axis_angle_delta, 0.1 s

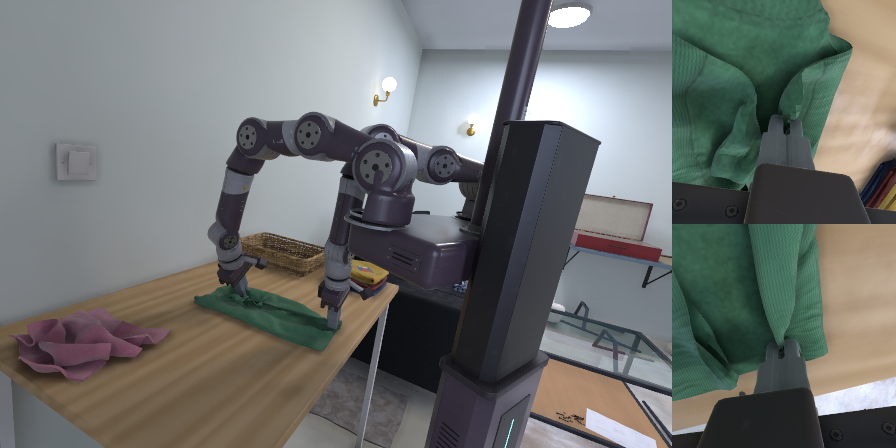R 237 111 24, 11 -17 -98, 55 -81 21, 3. L 492 273 32, 28 -41 -87, 48 -72 50, 4. Base. Camera -388 650 463, 77 -61 -19, -59 -79 14

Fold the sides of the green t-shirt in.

right position: 0.0 0.0 0.0; rotation: -0.95 -0.04 -0.32 0.1; gripper: 0.4
left position: -0.2 0.3 0.0; rotation: -0.84 0.42 -0.35 0.1; gripper: 0.4
base: 0.0 0.0 0.0
